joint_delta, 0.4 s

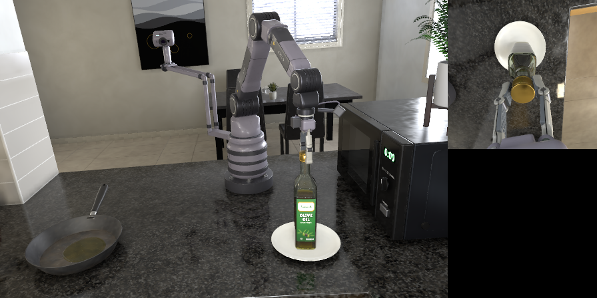R joints -62 34 91 0 54 100, 224 421 1188, 1 1 -100, 61 79 1, 31. Camera 964 893 1522, -65 -69 -33, -71 70 -8

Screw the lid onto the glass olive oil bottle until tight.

R502506509505485555469
